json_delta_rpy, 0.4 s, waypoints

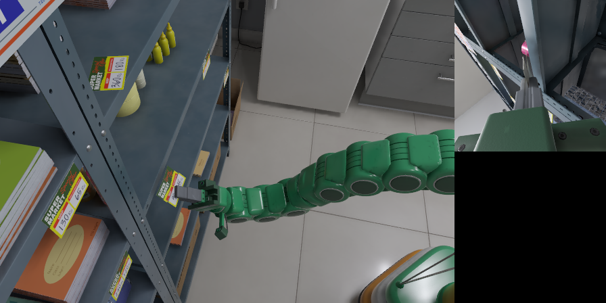R 618 732 906, 17 68 71, 54 54 -65, 0. Camera 203 858 1634, 50 -32 -80, -54 -84 0

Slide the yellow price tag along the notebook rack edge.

{"arm": {"position": {"x": 1.7, "y": 24.4, "z": 0.5}, "rotation": {"roll": -0.1, "pitch": 0.1, "yaw": 0.0}}}
